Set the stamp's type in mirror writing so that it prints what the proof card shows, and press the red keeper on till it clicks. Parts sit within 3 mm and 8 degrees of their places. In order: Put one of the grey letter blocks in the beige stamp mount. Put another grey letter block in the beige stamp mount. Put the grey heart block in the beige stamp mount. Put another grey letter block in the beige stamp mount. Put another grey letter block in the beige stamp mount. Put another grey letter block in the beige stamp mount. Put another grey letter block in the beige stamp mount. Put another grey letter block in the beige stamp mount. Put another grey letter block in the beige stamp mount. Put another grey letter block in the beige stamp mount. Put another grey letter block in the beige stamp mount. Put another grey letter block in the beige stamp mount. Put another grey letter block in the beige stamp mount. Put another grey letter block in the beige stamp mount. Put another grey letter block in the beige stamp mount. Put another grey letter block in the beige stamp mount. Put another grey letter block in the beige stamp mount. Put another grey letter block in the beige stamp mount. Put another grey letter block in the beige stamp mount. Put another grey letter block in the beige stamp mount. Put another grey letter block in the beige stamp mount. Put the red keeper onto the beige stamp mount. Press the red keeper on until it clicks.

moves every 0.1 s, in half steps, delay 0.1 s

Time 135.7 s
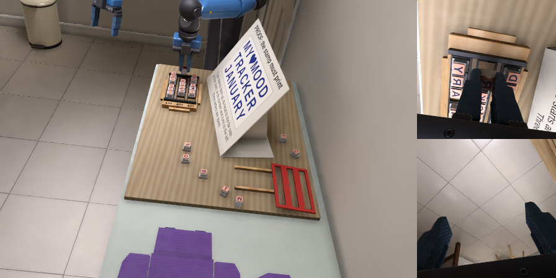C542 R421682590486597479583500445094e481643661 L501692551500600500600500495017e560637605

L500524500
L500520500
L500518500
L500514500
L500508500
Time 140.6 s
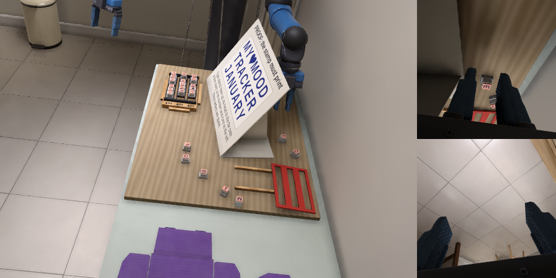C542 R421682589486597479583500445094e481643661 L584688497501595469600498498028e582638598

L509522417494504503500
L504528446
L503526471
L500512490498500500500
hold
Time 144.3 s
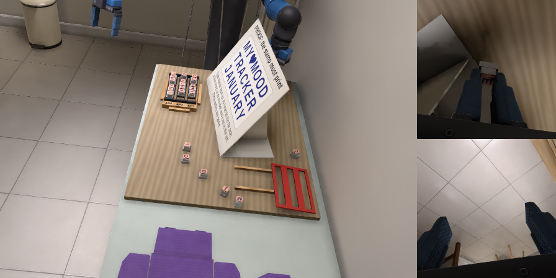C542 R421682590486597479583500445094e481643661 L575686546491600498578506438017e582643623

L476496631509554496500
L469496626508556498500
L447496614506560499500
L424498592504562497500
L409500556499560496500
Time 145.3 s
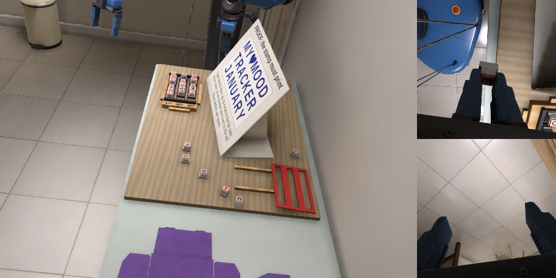C542 R421682589486597479583500445094e481643661 L536685583504600502474503403017e594641637

L394506455505584513500
L407508438508584519500
L423510425514582522500
L441508418522580520500
L456506417525576515500
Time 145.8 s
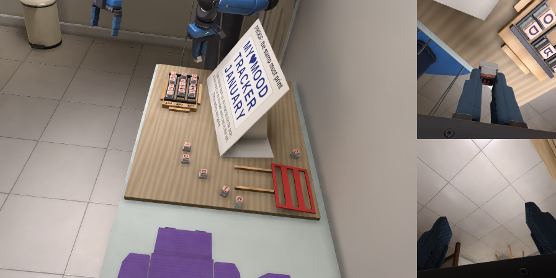C542 R421681590486597479583500445094e481643661 L510687568493599513413500451017e574642618

L465504423526568509500
L470504430523558502500
L473506442512540500500
L480510459504524499500
L490506480
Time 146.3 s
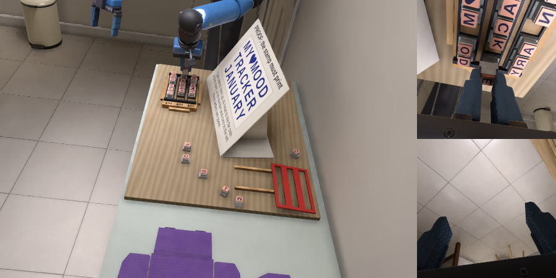C542 R421682589486597479583500445094e481643661 L502689549501594534400500502017e553631591

hold
hold
L500500502
hold
hold
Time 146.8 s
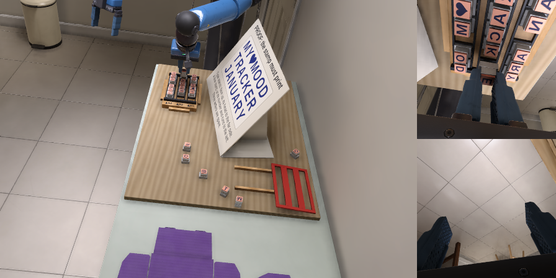C542 R421681590486597479583500445094e481643661 L501690548502594534400500504017e551628589

L500508500
L502520500
L502524500500500502500
L500524500
L500520500
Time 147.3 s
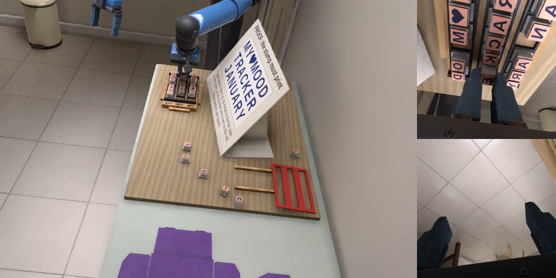C542 R421682590486597479583500445094e481643661 L501694547501594534400500504017e551628588

L500516500500500500500
L500510500
L500504500
hold
hold
L500500500500500500511
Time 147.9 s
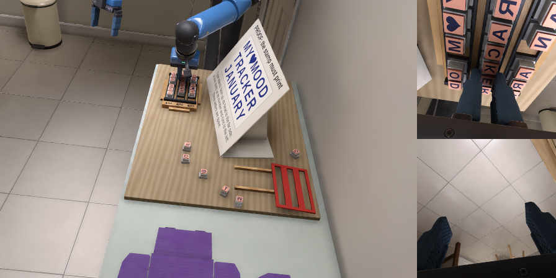C542 R421682590486597479583500445094e481643661 L501697547501594535400500504017e551628588

hold
hold
hold
L500494502
L502478502500498500500
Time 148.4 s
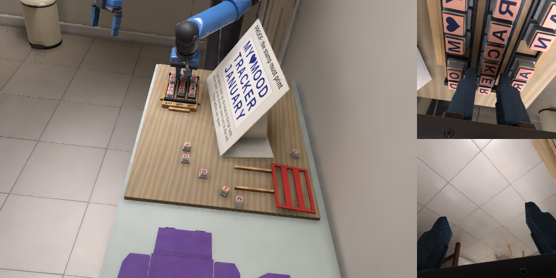C542 R421682590486597479583500445094e481643661 L501697547501594535400500504028e550628588

L507464507496494501500
L523464524490484500500
L539468543484474501500
L554478561477460498500
L567486571473448495500
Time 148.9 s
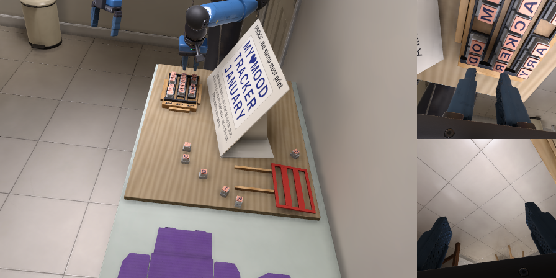C542 R421682589486597479583500445094e481643661 L507689554496597525401499488028e559635598

L574492576470442492500
L576494579467436486500
L580498578466430480500
L585498573469428475500
L595498559473432475500
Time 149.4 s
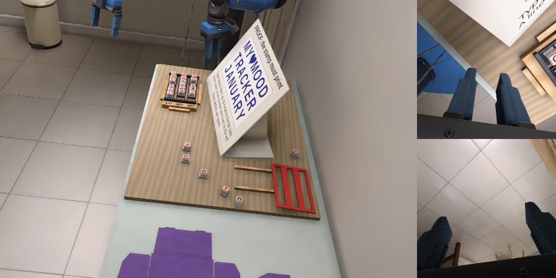C542 R421682590486597479583500445094e481643661 L528687575504600493425498434028e584643627

L608500542477438476500
L616502521482450479500
L620504497489468484500
L620504479494482489500
L616502466497492493500
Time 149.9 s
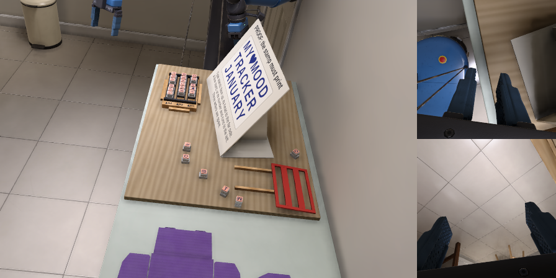C542 R421682589486597479583500445094e481643661 L558687581528594483461495408028e602639641

L613502460499494496500
L609504461503492495500
L600508460505490495500
L591516462506488497500
L572526470504490499500
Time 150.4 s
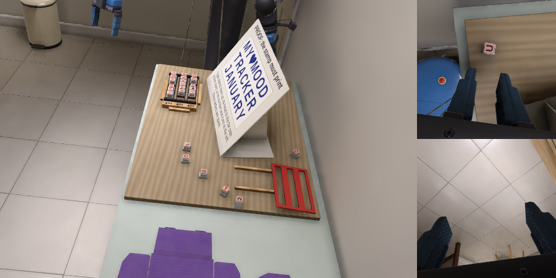C542 R421682590486597478583500445094e481643661 L588689571532594488469498405028e592637655

L545532481502494500500
L524526489
L509512496
hold
hold
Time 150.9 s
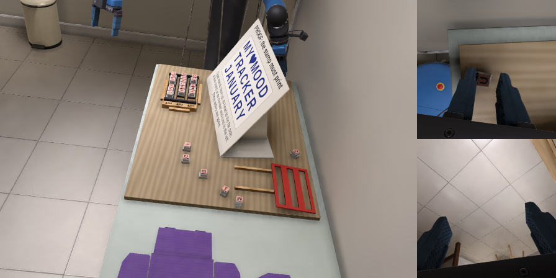C542 R421682590486597479583500445094e481643661 L597695568533594491474500404028e585638653

hold
L500520500
L502538502502500500500
L502534502
L500520500500500500472
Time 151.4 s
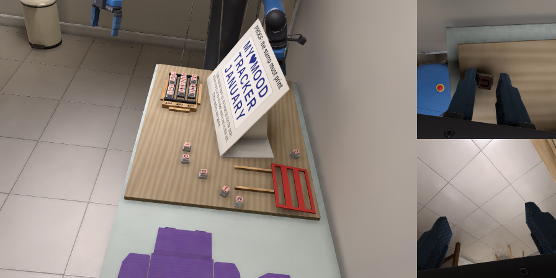C542 R421682590486597479583500445094e481643661 L597700568533594492473501404028e585639653

L500510500
hold
hold
hold
hold
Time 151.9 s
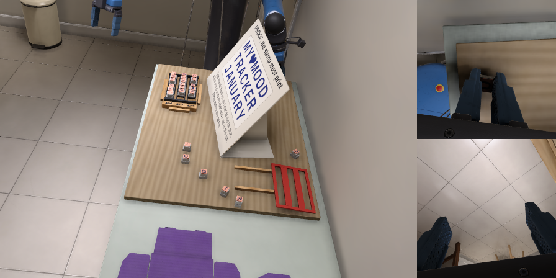C542 R421682590486597479583500445094e481643661 L597702568533594491473500404017e585639652

L500496500
L500480500
L496462501500502500500
L481448508500506500500
L460442514500510500500
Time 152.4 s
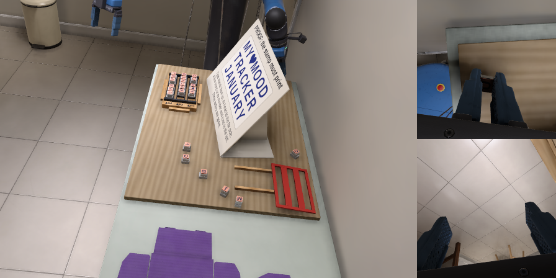C542 R421682589486597479583500445094e481643661 L596696568533594491472500404017e585638653

L429456524500518500500
L402476533500526500500
L389492538500532500500
L385498536502534502500
L384502534502538502500
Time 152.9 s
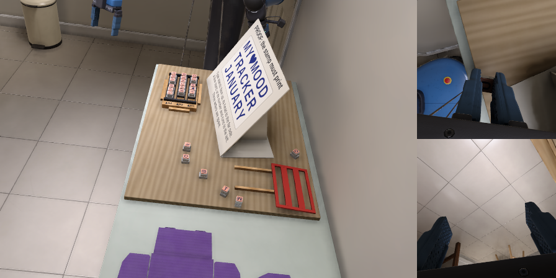C542 R421682590486597479583500445094e481643661 L573687576531593483451500413017e599637653

L381502529502542502500
L380502513502542502500
L381502494502544502500
L386500469502544502500
L392500445500544502500
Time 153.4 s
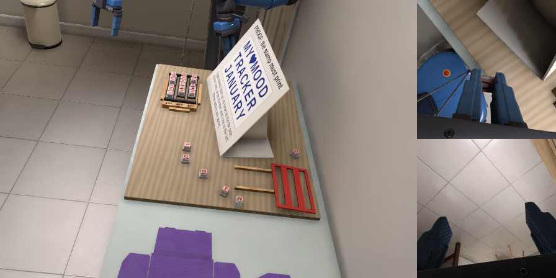C542 R421682590486597479583500445094e481643661 L540688579522594473421501439017e599641635

L401500429500544502500
L409500420500544502500
L412500415498544502500
L412498413498542502500
L414498415500536500500
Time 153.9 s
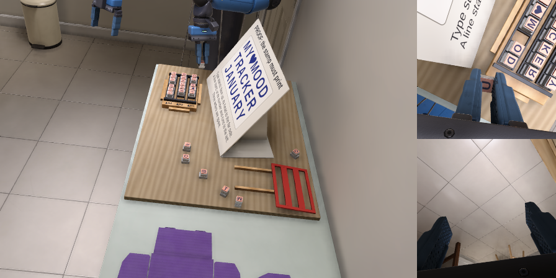C542 R421682590486597479583500445094e481643661 L514688558509594467403501476017e577642623

L415500417498532500500
L423502425498528502500
L435504437500522502500
L452508452500514500500
L467510466498508500500
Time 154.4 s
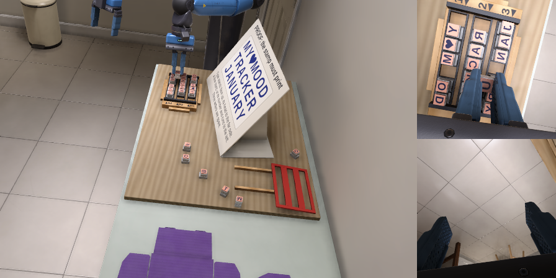C542 R421682589486597479583500445094e481643661 L494689538500594467400501501017e559637608

L484506483498504502500
hold
hold
hold
hold
L500512500
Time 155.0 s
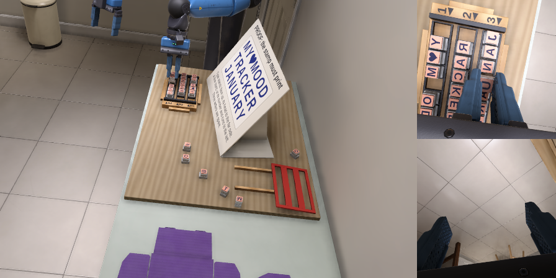C542 R421682590486597479583500445094e481643661 L491690535498594466400500504017e555636604

L500524500
L500524500
L500520500
L500518500
L500516500
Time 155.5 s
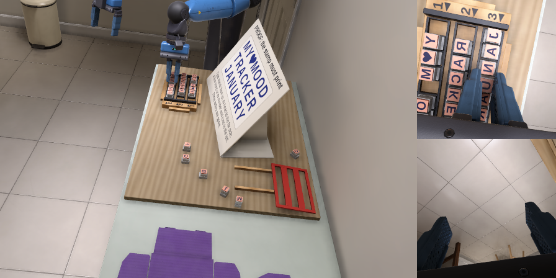C542 R421682590486597479583500445094e481643661 L491695535499594466400500504017e555635604

hold
hold
hold
L500500500
L500500500500500498511
hold
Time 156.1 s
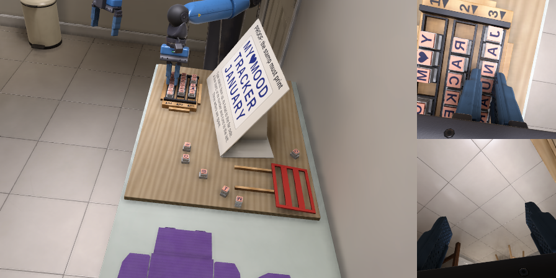C542 R421682590486597479583500445094e481643661 L491697535499594466400500504017e554635604

hold
hold
hold
hold
L500496500
L500478502500496502500
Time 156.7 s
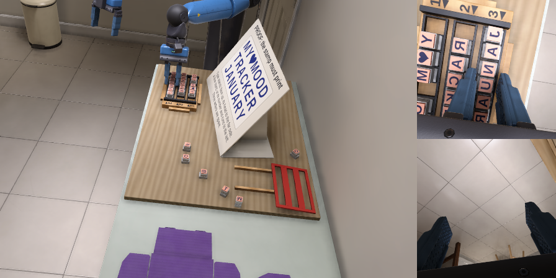C542 R421682590486597479583500445094e481643661 L491697535499594466400501504028e554635604

L503458506502488502500
L517446523508466500500
L531446545515442501500
L542464559517426503500
L547484566518420507500
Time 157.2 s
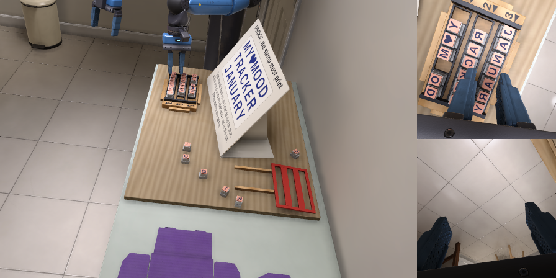C542 R421682589486597479583500445094e481643661 L494686540506596472402500479028e555636605

L551496564518416509500
L553498555516414511500
L555500551515416513500
L556500546511416516500
L557498544508416519500
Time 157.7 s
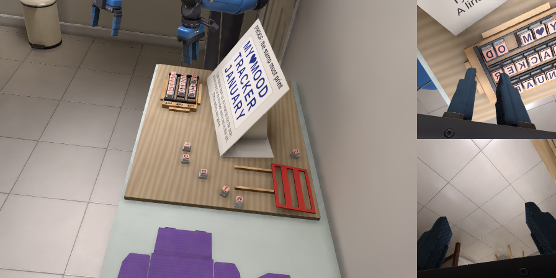C542 R421682590486597479583500445094e481643661 L508684556509599494446499416028e563639610

L559498542506416519500
L560498539503416518500
L562496537499418518500
L566496536496418519500
L570498537493418518500
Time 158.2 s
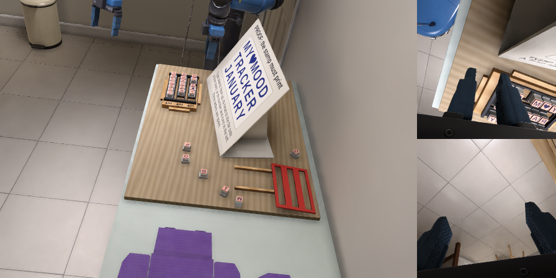C542 R421682590486597479583500445094e481643661 L524683567492600498524500403028e582643626

L575496539490420514500
L575494539488428512500
L564496535491446508500
L548498525494464503500
L525500512496482503500
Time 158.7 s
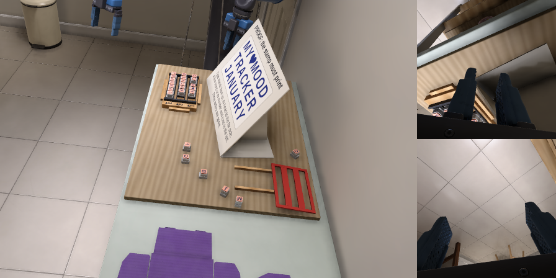C542 R421681590486597478583500445094e481643661 L544682578485597481581500441028e602637650

L507500503
hold
hold
hold
B500499501
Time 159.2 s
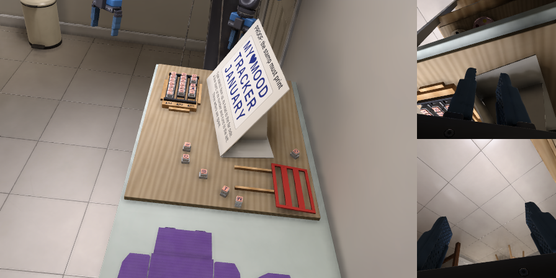C542 R421682589486597479583500445094e481643661 L547681579486597478585501447028e605635654

B500497503
B499495506
B499493508
B499490511
B498488513
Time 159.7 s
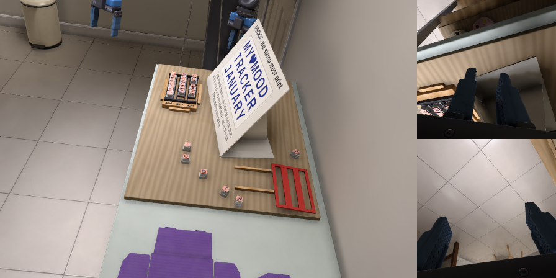C542 R421682588486597478584500446094e479643661 L547682580486597478586501449028e603635656

B498486515
B498484518
B498482520
B498481522
B498479525
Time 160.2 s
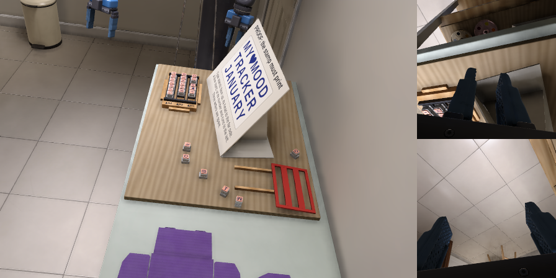C542 R418681585488597478588500452094e472643661 L544681585488597477589501454028e596635664

B497476527
B497474529
B497472531
B497470533
B496469535
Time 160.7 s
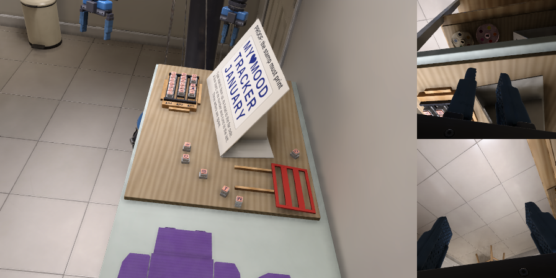C542 R415681578490597476592500461094e460643659 L540681591490597476593501464028e583635675

B496467538
B497465540
B497464541
B496462543
B496460545
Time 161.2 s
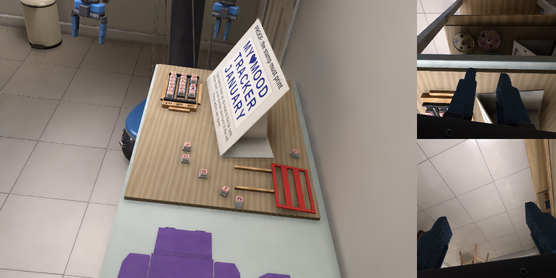C542 R411681568494597475597500475094e444643654 L533681599494597475598501478028e563635689

B496458547
B496457548
B496456549
B496455551
B496454553
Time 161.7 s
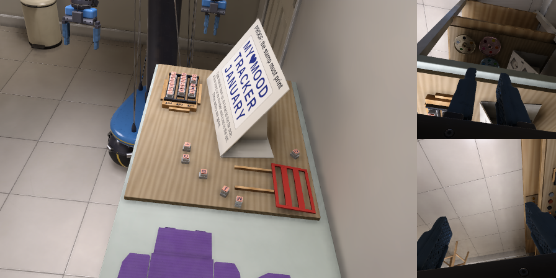C542 R408681555498597474600500493094e424643646 L522681608499597474600501496028e536635702

B496452554
B495451555
L498500499 B495450557
B496449558
B496447559
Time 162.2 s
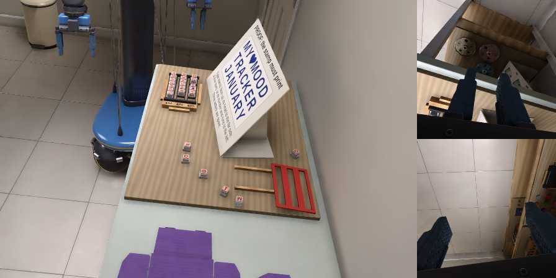C542 R408681539504597475599500515094e405643632 L509681616504597474598501518028e502635710

B495447560
B495446561
B496445561
B496445562
B495445563
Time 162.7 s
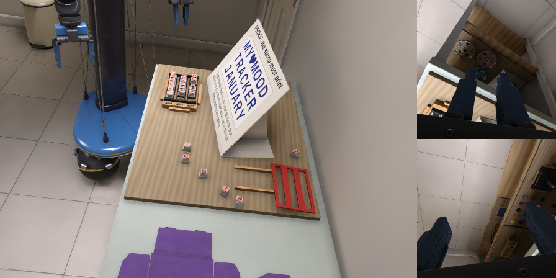C542 R412681522510597476593500537094e387643612 L492681620510597476592501540028e464635710

B495444563
B496443563
B496443564
B495443564
B495443565
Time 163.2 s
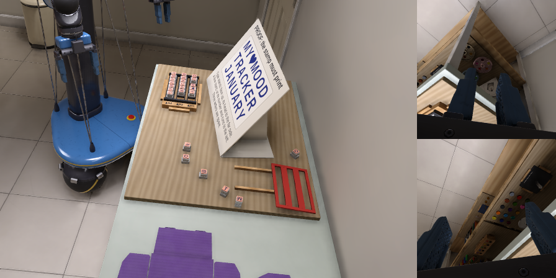C542 R420681506515597479581500559094e375643587 L474681621516597479579501561028e424635701

B496443565
B496443565
B495443564
B495443564
B495443564
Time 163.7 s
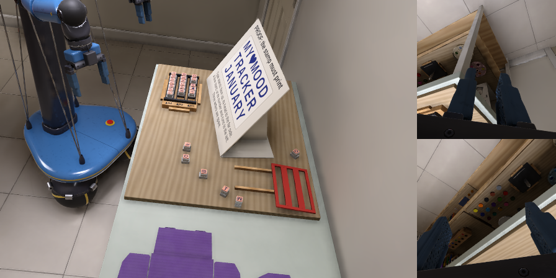C542 R433681493520597484564500577094e368643559 L456681617520597484561501579028e388635682

B495443564
B496444563
B496445562
B495445562
B495445561
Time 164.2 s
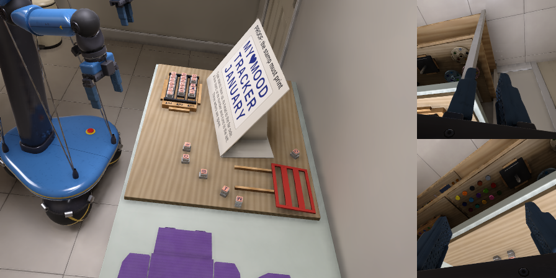C542 R447681482523597489543500590094e369643531 L439681608524596489540500592028e358635655

B496446561
B496447560
B496448558
B496449557
B495451557
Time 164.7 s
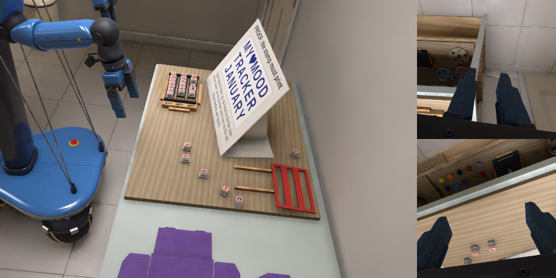C542 R463681476525597495521500598094e376643505 L426681597526597495518500598028e336635623

B495451556
B496452553
B496453552
B496456551
B496457550
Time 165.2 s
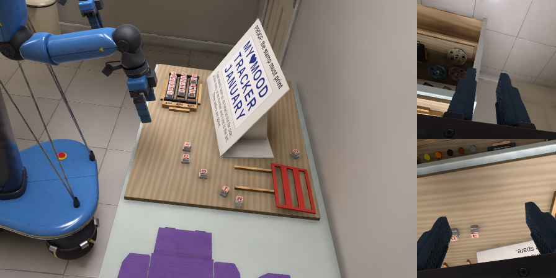C542 R479681474526597500499500600094e387643484 L417681584526597500496501600028e323635591

B496457548
B496459546
B496461544
B496462543
B496463541
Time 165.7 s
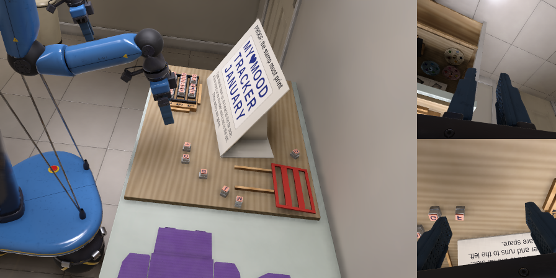C542 R492682475525597505481500598094e400643468 L412681572526597505478500598028e318635561

B496466539
B497468537
B497469535
B497470533
B497472531
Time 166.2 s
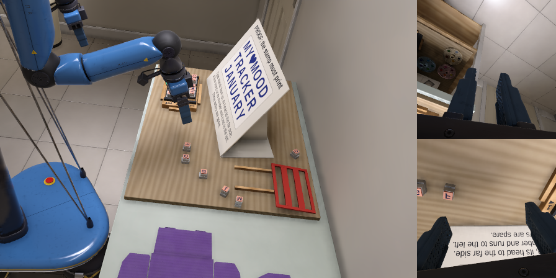C542 R503682478524597509467500594094e413643457 L409681561525597509464500593028e317635537

B497475529
B497477526
B497479524
B498480522
B498483520
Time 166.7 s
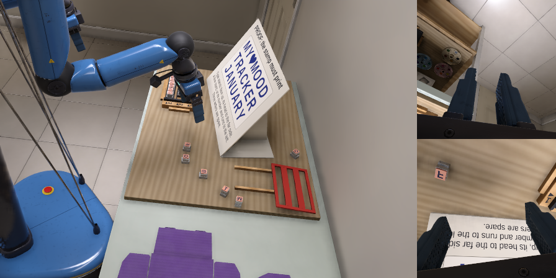C542 R511682481523597511456500590094e423643450 L408681553523597512454500589028e320635519

B498485517
B498487515
B499488513
B499491511
B499493508
